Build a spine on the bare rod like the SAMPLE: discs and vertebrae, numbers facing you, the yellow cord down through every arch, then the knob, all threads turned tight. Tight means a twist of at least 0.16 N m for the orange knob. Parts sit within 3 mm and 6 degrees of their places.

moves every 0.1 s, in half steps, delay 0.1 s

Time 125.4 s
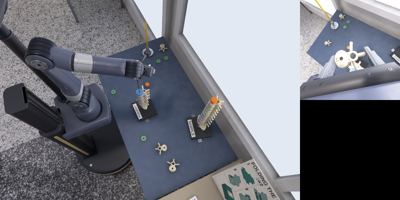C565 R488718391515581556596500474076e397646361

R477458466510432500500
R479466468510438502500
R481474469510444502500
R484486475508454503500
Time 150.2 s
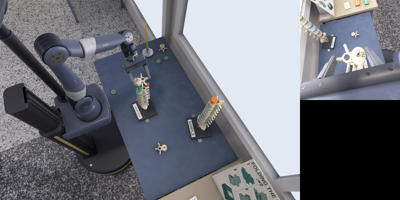C565 R483730378532574441413499451075e405646366

R498558500
R500544500
R500532500502500500500
R498518500
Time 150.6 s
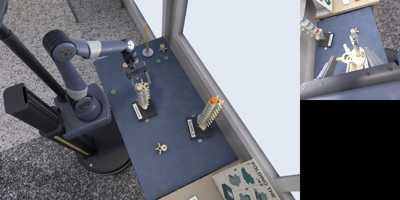C565 R483742378532574441413499451075e411647371

R498508500
hold
hold
R500500500500500500514
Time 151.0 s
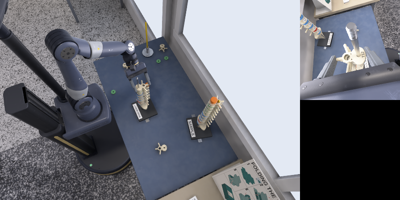C565 R483745378532574441413499451075e412647372

hold
hold
hold
R498496500
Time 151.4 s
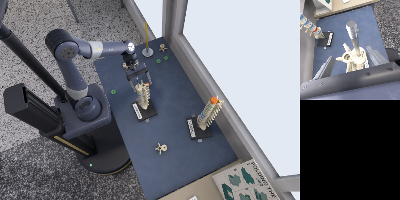C565 R483745378532574441413499451089e413647372

R495480507
R491464521500498500500
R488466551500490500500
R489482581500480500463
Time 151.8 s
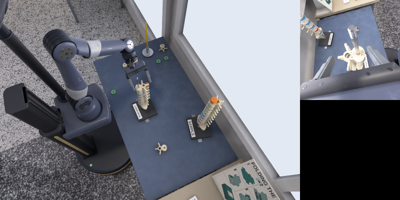C565 R482741380533574442413500451089e410647371

R498512599500470500500
R508538603500464500500
R514556600500460500500
R518562598500458500500
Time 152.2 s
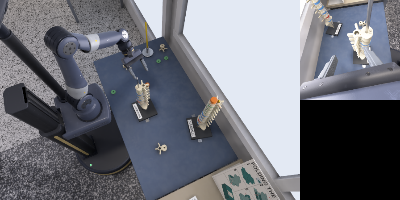C565 R481743400544574449425499434068e412648378

R521568595502458500500
R524570591502458500500
R526572591502458500500
R528574592502458500500
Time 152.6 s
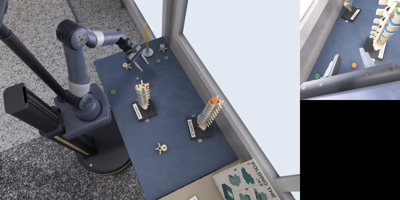C565 R485757421557574465448499414052e418653391

R526576587502460500500
R527576585500460500500
R528576588500458500500
R528574588502458500500
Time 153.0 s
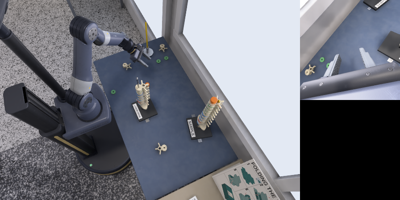C565 R490773441565574483475499403052e426662406

R529576586502458502500
R527576583502460502500
R529578584502460500500
R527576581502462500500
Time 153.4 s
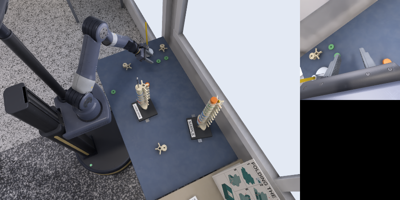C565 R496789460566575502505499400052e433674418

R525570571502466500500
R523562556502472500500
R519548535500480500500
R513532518500490500500
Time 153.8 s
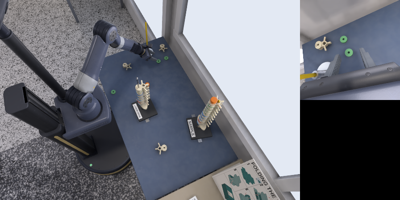C565 R501804476564575519529499404052e440688426

R507516507
R502504500502498500500
R500500498
hold
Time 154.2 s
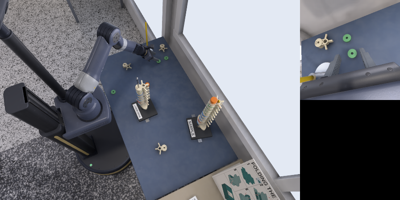C565 R503809479563575522533500406052e442693428

hold
hold
R499498496
hold
R499496496
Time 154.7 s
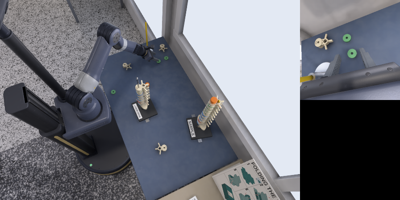C565 R503809478562575522534500406052e442693428

hold
hold
hold
R506512501
R514524502
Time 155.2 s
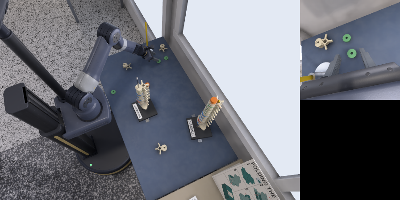C565 R503809478562575522534500406052e442692428

R519536505
R521542506
R517542505
R512534502
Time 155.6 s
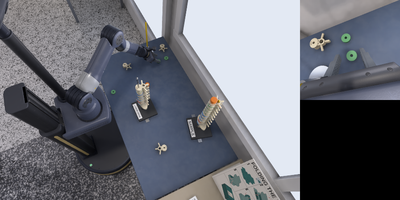C565 R507817480562575522534500406052e445700430

R506526501
R502518498
R500508498
hold
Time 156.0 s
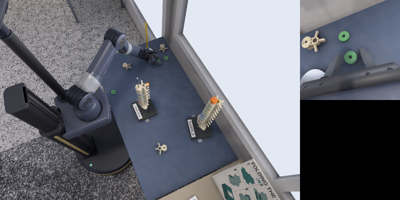C565 R509823480562575522534500406052e448706431

hold
R498498498500500500460
R498498498500500500460
R498498498500500500460
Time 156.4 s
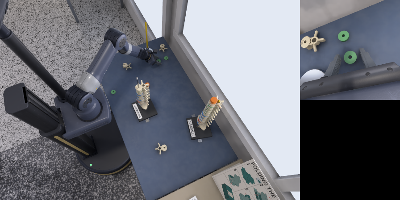C565 R509823480562575522534500406050e448706431

R500498498500500500460
hold
hold
hold
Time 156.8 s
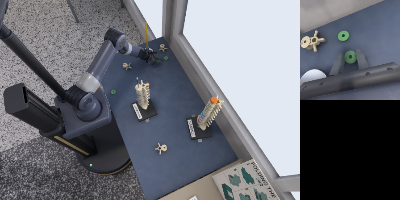C565 R509823480562575522534500406032e448706431

hold
R497480495
R496456489500502500500
R492428476500506500500
R488412462500510500500
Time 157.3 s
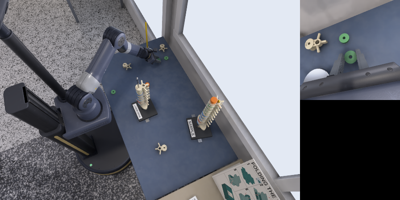C565 R508817479563575521533500405032e447702430

R484406449500514500500
R481406440500516500500
R480408434500518500500
R481410432500518500500
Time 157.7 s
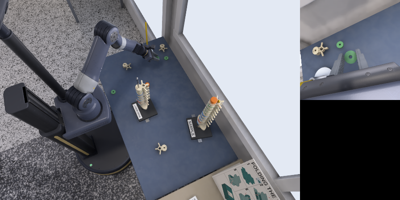C565 R505797468565575515523500403032e441685422

R481410432498520500500
R481412432498520500500
R479412430500518500500
R479414430500518500500
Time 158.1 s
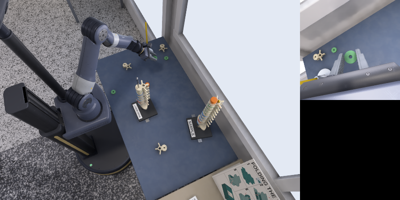C565 R501779454566575506510500400032e433668410

R479410428500520500500
R479412428498520500500
R478412425498520500500
R477414427500518500500
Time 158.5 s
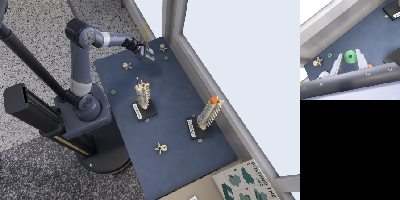C565 R496760439567574497496500400032e424656395

R479416428500518500500
R480416426500520500500
R478414423498520500500
R478418423498520500500
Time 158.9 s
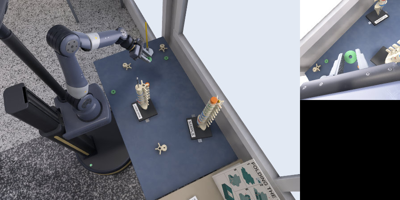C565 R492742424566574489483500401032e412648378

R476420421500520500500
R477422417500520500500
R475428415500520500500
R474434411500520502500
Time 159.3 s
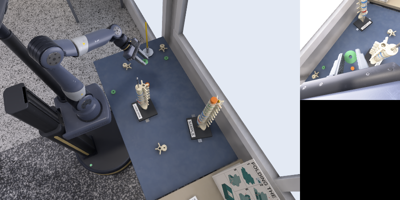C565 R487725407564574480469500405032e400646363

R473440406500520502500
R473448406498520500500
R474458411498518500500
R478472422500516500500
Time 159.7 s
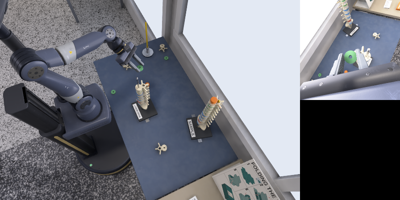C565 R481713387560575471457500410032e387647350

R485488443500512502500
R492500464498508502500
R497504483498504500500
hold
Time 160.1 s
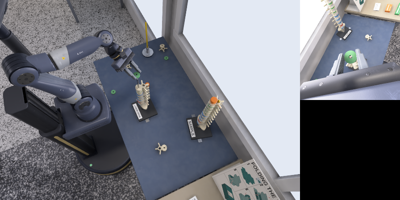C565 R478711377557575466450499413032e379649346

hold
hold
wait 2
R504500501
hold
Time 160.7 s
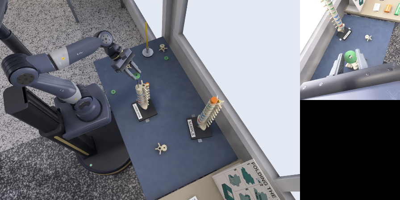C565 R478711376557575466450499414032e379649346

hold
R500500498
hold
R500502498
R500510500
R500520500
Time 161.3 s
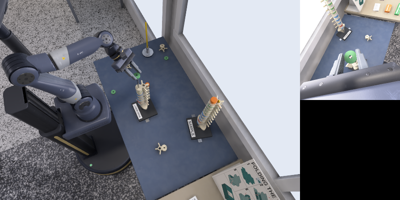C565 R479711376557575466450499414032e379649346

R500524500
R500526500
R500538500
R500554500
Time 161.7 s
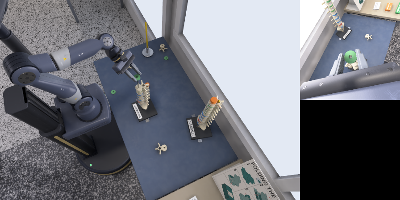C565 R478716377557575466450499414032e380648347

R500568498
R500576498
R500570500
R500558500
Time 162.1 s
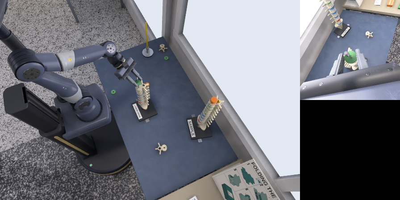C565 R478730377557575466450499414032e385647351

R500542498
R500528498
R500512500
hold
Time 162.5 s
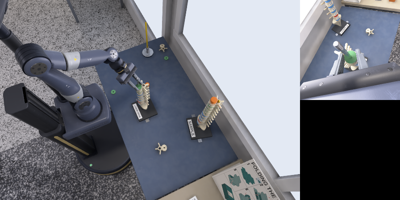C565 R479740377557575466450499414032e390646355

hold
R500500498
R500500498500500500515
hold
hold
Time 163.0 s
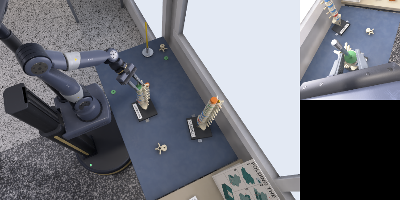C565 R478740377557575466450499414032e391646355

hold
R500498500
R491484505
R477470506500502500500
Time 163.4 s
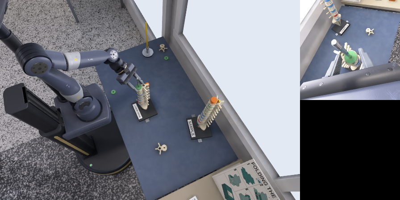C565 R478740377557575466450499414047e391646355

R446468493500510498500
R421480475498518498540
R419502450498524498540
R431524428498530498540
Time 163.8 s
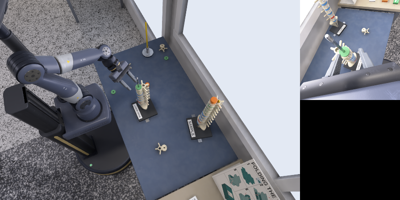C565 R468735375556574462444500417051e383648346

R458544410498532500535
R487556407500528502500
R509562408502526502500
R524562413504524503500
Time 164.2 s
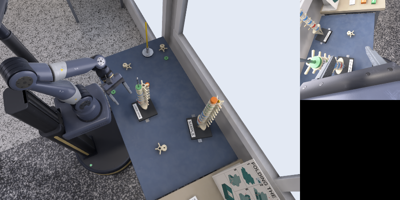C565 R458743358547573451428500431087e377650344

R536562419505520505500
R543566420505518505500
R548566427505518505500
R552568431506518503500
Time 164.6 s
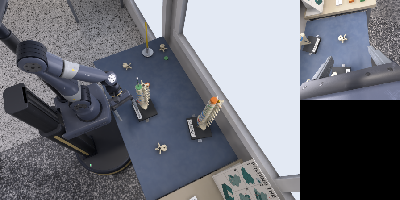C565 R465756340537576447418500443095e392646360

R555568434506518503500
R559572439504520503500
R563572447502520500500
R566574454500522500500
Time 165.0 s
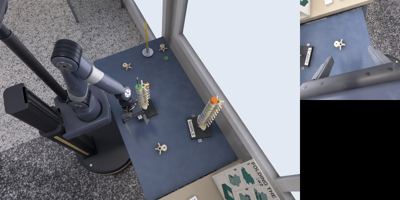C565 R477771326527579445411499455095e423649360

R567574462498522498500
R570576471496522497500
R571578477494524497500
R568576483492524499500
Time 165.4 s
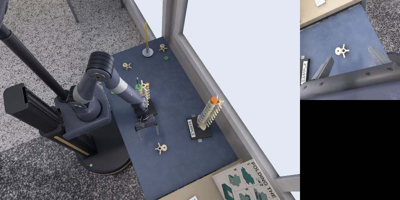C565 R492787318518579441404500471095e451662356

R559570487492520499500
R548562490494516497500
R530546493496510497500
R515532494498506500500
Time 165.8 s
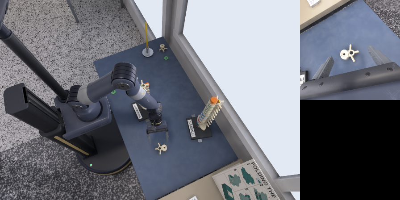C565 R505803315508575435401499486095e469679355

R507516495
hold
R500498500
hold
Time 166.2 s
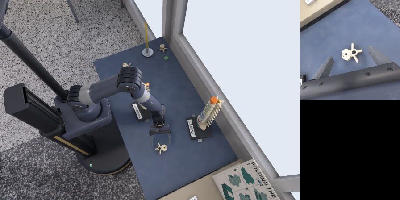C565 R507807314507575434401499489095e473684355

hold
hold
R498498500
R496498501
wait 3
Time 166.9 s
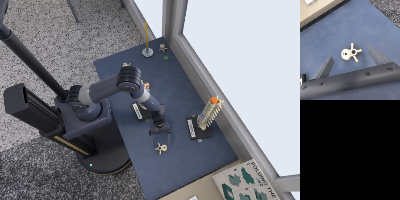C565 R507807314507575434401499489095e472684355

R500512490
R501528482
R502540476
R500546474498498500500
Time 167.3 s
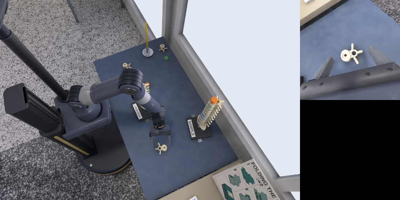C565 R507811312507575434401499489095e474686354

R501546480
R500540486
R499530492
R498520498
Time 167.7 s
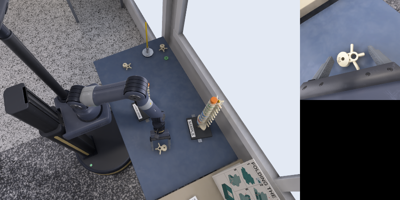C565 R507820308507574433401499488095e479695350

R498510500
hold
hold
R498500500500500500460
R498500500500500500460
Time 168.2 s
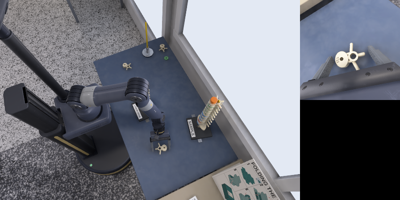C565 R507822308507574433401499488095e480697350

R500498500500500498460
R500498502500500498460
R498498502500500500460
R498500500500500500490
